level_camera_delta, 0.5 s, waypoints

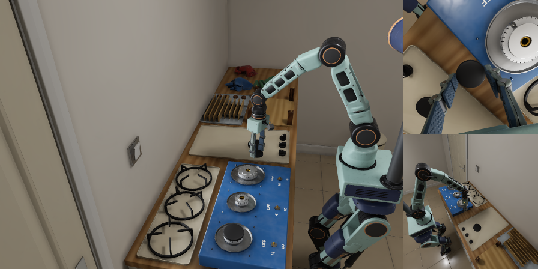R 221 904 1336, -1 100 0, -67 0 -74, 58. Base. Camera 1886, -3 51 86, 100 5 0

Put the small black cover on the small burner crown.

R433487311499466499491 B500500500
